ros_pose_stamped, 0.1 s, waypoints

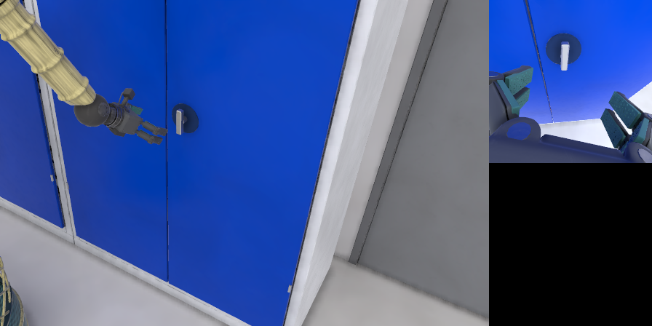R 801 -99 1052, 69 49 -54, 49 -86 -15, 112. Camera 672 -1269 1723, 30 77 -56, 95 -30 9
pose: {position: {x: 0.8007, y: -0.0985, z: 1.0523}, orientation: {x: -0.855, y: -0.190, z: -0.444, w: 0.187}}
gripper: {position: 0.1119}

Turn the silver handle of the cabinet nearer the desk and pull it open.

pose: {position: {x: 0.8210, y: -0.0854, z: 1.0250}, orientation: {x: -0.766, y: -0.236, z: -0.552, w: 0.230}}
